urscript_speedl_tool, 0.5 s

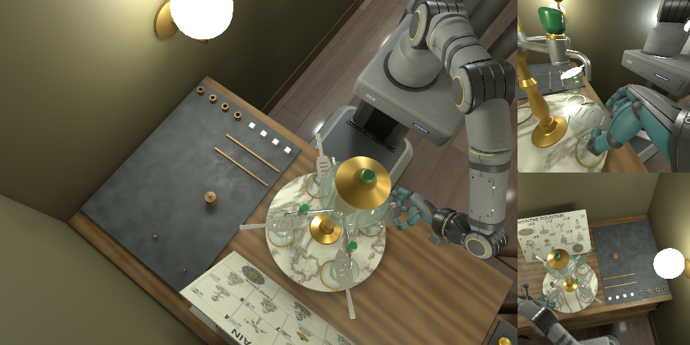R 325 902 227, -64 77 -5, -9 -1 100, 27, tips 13 12 91, 13 66 92, 5 37 62. Base. Camera 1044, 0 94 34, 100 0 0

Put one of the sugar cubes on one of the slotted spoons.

speedl(in_tool([-0.024, 0.003, -0.069, 0.00, 0.00, 0.00]), a=5)
rq_move(169)
set_thumb([0.000, 0.000, 0.000])
set_index([0.000, 0.000, 0.000])
set_middle([0.000, 0.000, 0.000])
set_base([0.000, 0.000, 0.000])
